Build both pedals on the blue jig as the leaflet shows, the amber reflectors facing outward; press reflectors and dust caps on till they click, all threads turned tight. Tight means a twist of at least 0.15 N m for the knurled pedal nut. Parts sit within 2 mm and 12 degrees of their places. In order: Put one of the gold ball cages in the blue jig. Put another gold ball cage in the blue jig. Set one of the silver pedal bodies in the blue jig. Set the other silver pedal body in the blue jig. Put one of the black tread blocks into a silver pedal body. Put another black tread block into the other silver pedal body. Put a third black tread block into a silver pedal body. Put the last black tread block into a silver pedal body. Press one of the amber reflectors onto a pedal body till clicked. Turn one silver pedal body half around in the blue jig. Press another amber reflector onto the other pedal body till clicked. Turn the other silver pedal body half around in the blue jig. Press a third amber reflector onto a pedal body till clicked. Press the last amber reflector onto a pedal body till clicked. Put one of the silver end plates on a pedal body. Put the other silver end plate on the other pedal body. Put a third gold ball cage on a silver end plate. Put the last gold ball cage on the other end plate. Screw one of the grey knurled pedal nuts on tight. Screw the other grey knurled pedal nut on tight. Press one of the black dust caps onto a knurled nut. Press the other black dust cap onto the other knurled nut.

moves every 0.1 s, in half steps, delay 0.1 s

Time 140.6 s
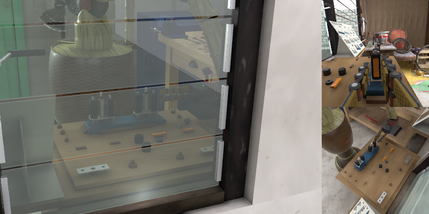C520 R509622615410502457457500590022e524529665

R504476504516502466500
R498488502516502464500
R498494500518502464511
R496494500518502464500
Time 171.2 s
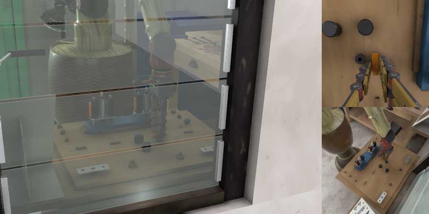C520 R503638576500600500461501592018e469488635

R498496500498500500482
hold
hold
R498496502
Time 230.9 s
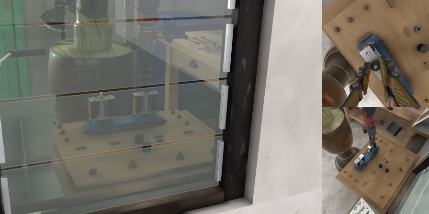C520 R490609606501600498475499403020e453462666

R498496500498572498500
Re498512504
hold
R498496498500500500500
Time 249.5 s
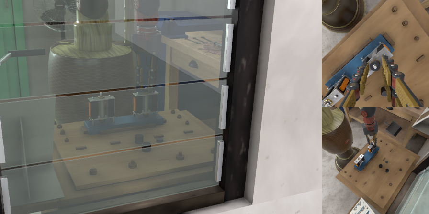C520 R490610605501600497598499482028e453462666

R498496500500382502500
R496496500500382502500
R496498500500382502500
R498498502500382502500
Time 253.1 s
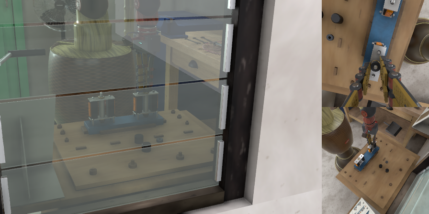C520 R490610606500600498444502583019e453462665

R498496500500614498500
R498496500500614498500
R498496500500614498500
R498496500500616498500
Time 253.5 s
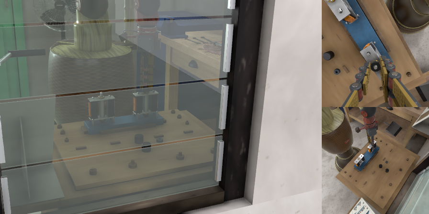C520 R490610606500600498521502598019e453461665

R498496500500616496500
R498496500498614496500
R498496500498614496500
R498496500500614498500
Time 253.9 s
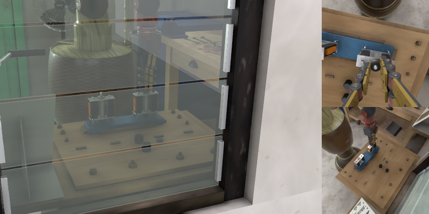C520 R490610606501600498585501552019e453461665

R498496500500614498500
R498496500500614496500
R498496500500616496500
R498496500498616496500
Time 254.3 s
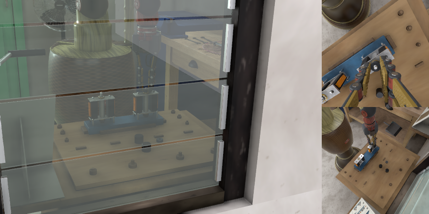C520 R490610606500600498597499475019e453462665

R498496500498616498500
R498496500500616498500
R498496500500616498500
R496496498500616498500
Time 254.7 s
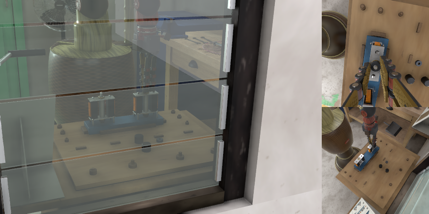C520 R490610606501600498549498413020e453462665

R496496500498616498500
R498496500498616498500
R496496500498610498500
R498496500500572498500
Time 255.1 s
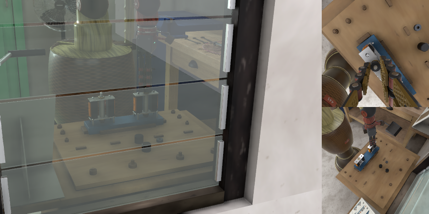C520 R490610606501600498471498404020e453461665

hold
hold
hold
R496498500498500500511
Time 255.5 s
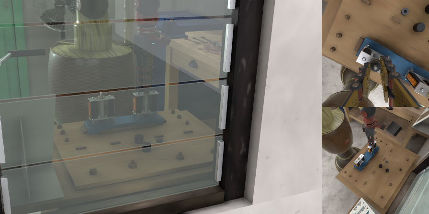C520 R490610606501600498443499418020e453461665

hold
hold
hold
hold
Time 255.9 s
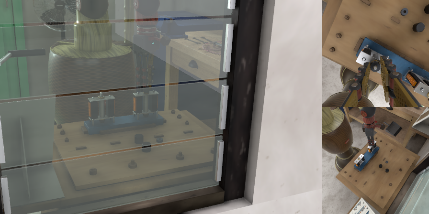C520 R490610605501600498443499418025e453461665

R498496504500500500500
R498484504
R498462502
R499456490500494500500
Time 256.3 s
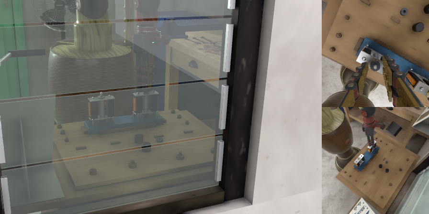C520 R490608606501600498442499418031e453461666

R505470472500482500500
R511502457502472500503
R516528445502466500500
R516546443502464500500
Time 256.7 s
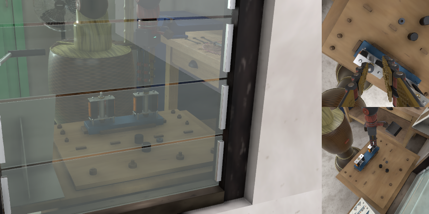C520 R492605599501600498454499411031e453460665

R516550445500464500500
R516548447498464500500
R514546447498462500500
R514546447498462500500
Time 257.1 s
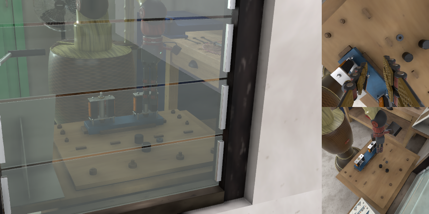C520 R496615588501600499479500402034e459469652

R516546445498464500500
R516548443498464500500
R516548445500464500500
R514544451500466500500
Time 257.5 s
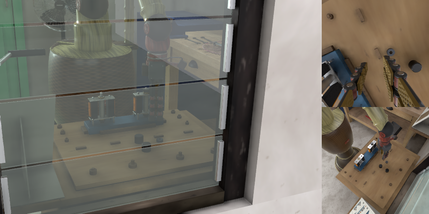C520 R500626576500600500505500400034e464479641

R511536457498470498500
R508526467498478498500
R504516478498486500500
R503506488498470500500
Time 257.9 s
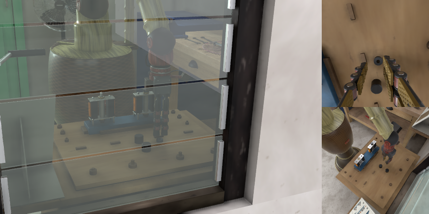C520 R502633568500600500524500403034e467487632

R500500496498438498500
R498496500500412498500
R496496502500404500500
R498498502500402500500
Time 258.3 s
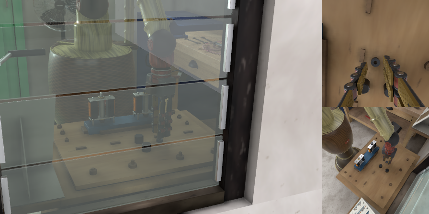C520 R502634567500600500564500423034e468489631

R498498502500402500500
R498498500500402498500
R498496500500402498500
R498496502500402500500
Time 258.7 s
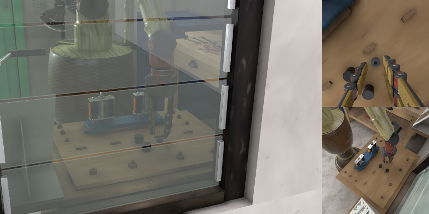C520 R503634566500600500598500482034e468489631

R498496502500402500500
R498496502500422500500
R498496500500458500500
hold
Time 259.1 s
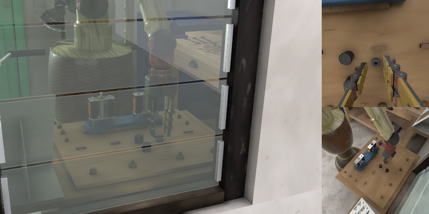C520 R503634567500600499591500541034e468489631

hold
hold
R498512502
R498524502
R498528502
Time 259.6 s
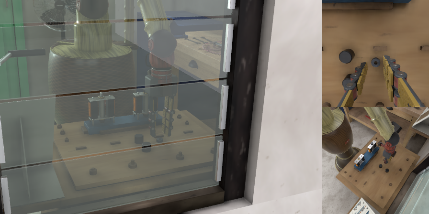C520 R503635566500600499591500542034e468489631

R498518500
hold
hold
hold
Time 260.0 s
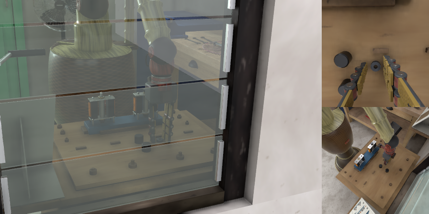C520 R503640566500600500591500542034e469492629

R498498502500500498466
hold
hold
hold
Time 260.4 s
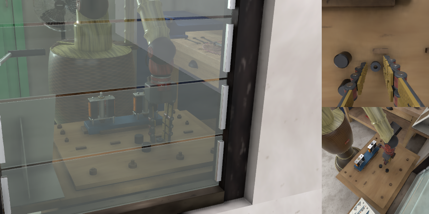C520 R503640567501600500591500542034e469492629

hold
hold
hold
hold
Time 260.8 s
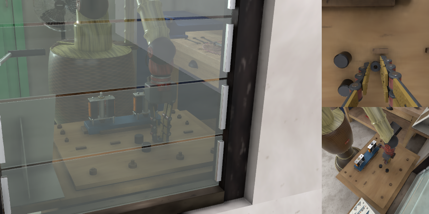C520 R503640567501600500591500542020e469492629

hold
hold
hold
hold
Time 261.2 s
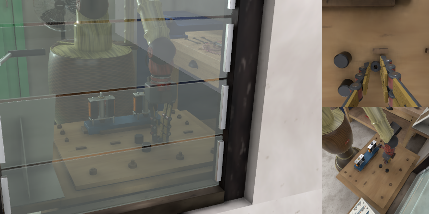C520 R503640567501600500591500542019e469492629

R489474505498496500500
R477454509498490500500
R453436521500480500500
R430438534502470500500
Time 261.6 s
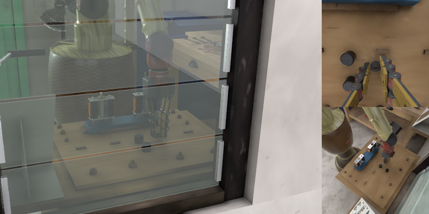C520 R500634568501600498589500546019e467489632

R417436537502466500500
R415436539502464502500
R415436537502464502500
R415436539502462502500
